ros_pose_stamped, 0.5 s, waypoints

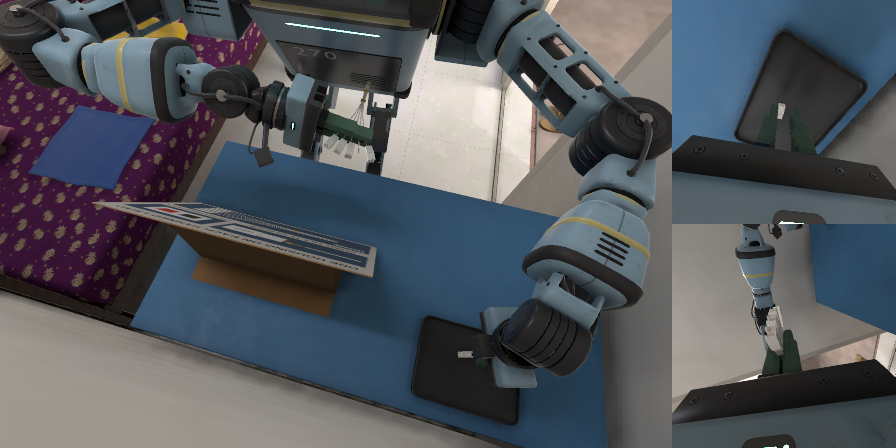R 386 96 280, 4 98 -20, -2 -20 -98, 1. L 629 368 51, 1 1 -100, 98 19 1, 18. Base. Camera 738 126 699, -42 -9 -90, -21 98 0
right_pose: {position: {x: 0.3865, y: 0.0955, z: 0.2804}, orientation: {x: -0.775, y: 0.020, z: -0.011, w: 0.631}}
right_gripper: {position: 0.0013}
left_pose: {position: {x: 0.6287, y: 0.3677, z: 0.0511}, orientation: {x: 0.635, y: 0.773, z: 0.006, w: 0.000}}
left_gripper: {position: 0.0175}
base: {forward: 0.0000, left: 0.0000, turn_left: 0.000}

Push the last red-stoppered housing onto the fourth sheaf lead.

right_pose: {position: {x: 0.3865, y: 0.0952, z: 0.2807}, orientation: {x: -0.777, y: 0.016, z: -0.010, w: 0.630}}
right_gripper: {position: 0.0001}
left_pose: {position: {x: 0.6263, y: 0.3692, z: 0.0191}, orientation: {x: 0.636, y: 0.772, z: 0.004, w: 0.001}}
base: {forward: -0.0002, left: 0.0001, turn_left: 0.000}
